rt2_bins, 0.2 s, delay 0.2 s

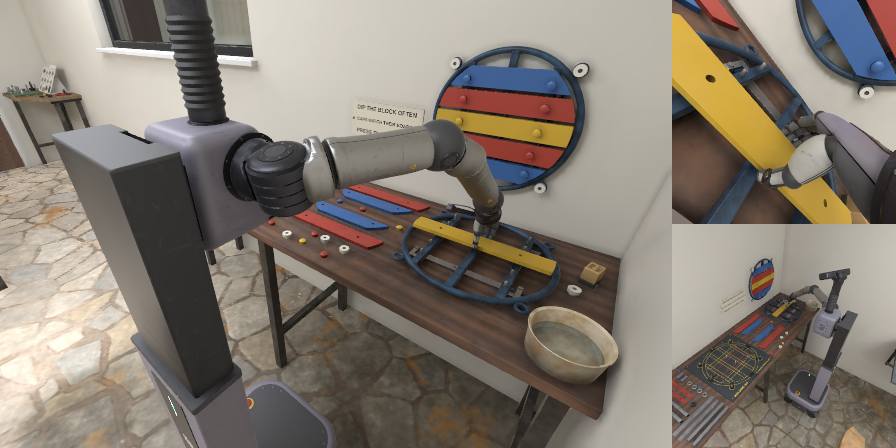R 629 -352 58, 0 1 -100, 100 2 0, 53, tips 13 7 104, 18 72 105, 3 73 105, -11 73 102. Base. Camera -256 -540 594, 66 55 -51, 64 -77 0

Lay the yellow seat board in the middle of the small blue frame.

0 128 128 127 128 128 128 135 128 128 128 128 128 128 128 128 128 128 128 128 128 128 128
